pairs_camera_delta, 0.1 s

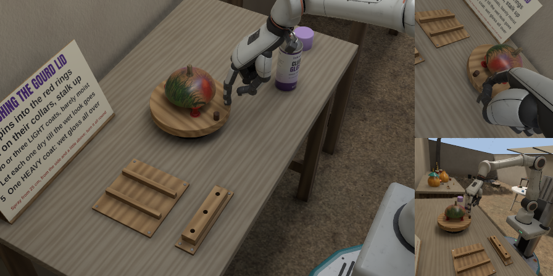R 141 -117 1440, 27 68 68, -95 6 32, 0, tips 46 111 134, 41 156 172, 8 57 91, -14 53 84, -31 53 77. Base. Camera 1920, 0 -67 -74

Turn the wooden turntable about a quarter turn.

position x=-2 y=+1 z=+23 rotation rx=+0.0 ry=-0.6 rz=+0.6 middle middle_x=+0 middle_y=+0 middle_z=+0 ring ring_x=+0 ring_y=+0 ring_z=+0 little little_x=+0 little_y=+0 little_z=+0 | base forward=+0 left=+0 turn_left=+0.0
